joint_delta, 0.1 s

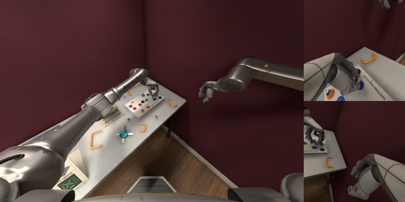R joints 58 84 -58 115 -115 61 -122, 567 -318 1015, -4 7 -100, 100 -7 -4, 30, tips 15 28 134, 25 74 135, 7 73 135, -11 44 71. L joints 61 15 -42 56 76 -65 -20, 743 -28 875, -22 -13 -97, -50 87 0, 11, tips 16 -35 134, 26 -63 135, 6 -62 135, -11 -46 60. Torso joints 760. Base. Camera 136 -3 1457, 68 0 -73, -1 -100 0

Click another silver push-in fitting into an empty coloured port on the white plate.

R500500500500500500500499t500500500m500501501r500501499 L501508485510508510506489t496488496i498506498m500506497r500500500 B500500500
